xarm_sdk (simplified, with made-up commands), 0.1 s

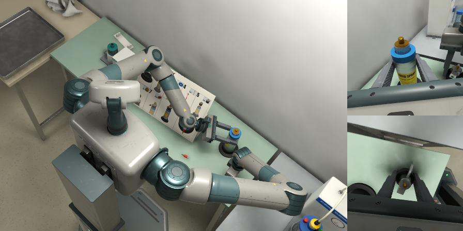R 457 -329 24, 0 0 -100, -100 -6 0, 46. L 590 -222 137, 53 -77 -34, -82 -57 0, 57. Base. Camera -309 -488 1761, 41 30 -86, 67 -74 7
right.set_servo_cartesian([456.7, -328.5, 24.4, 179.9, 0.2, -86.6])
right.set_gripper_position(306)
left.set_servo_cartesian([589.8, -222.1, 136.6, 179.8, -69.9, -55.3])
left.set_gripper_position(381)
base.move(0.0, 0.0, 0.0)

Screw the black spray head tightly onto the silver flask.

right.set_servo_cartesian([462.3, -324.2, 69.2, 179.9, 0.3, -84.6])
right.set_gripper_position(219)
left.set_servo_cartesian([589.5, -221.9, 136.2, 179.8, -69.8, -55.4])
left.set_gripper_position(295)
